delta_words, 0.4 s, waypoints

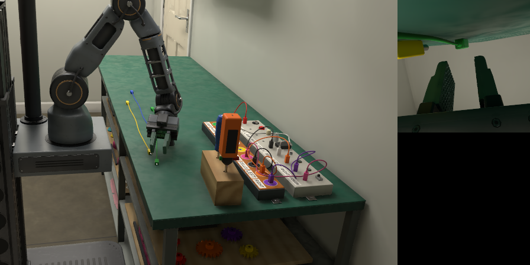R -80 532 1234, -8 50 -86, 100 1 -9, 28. Base. Camera 576, 3 36 93, 100 -8 0

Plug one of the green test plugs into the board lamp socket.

R left 1 down 19 near 19 tipaway 0 B500500500
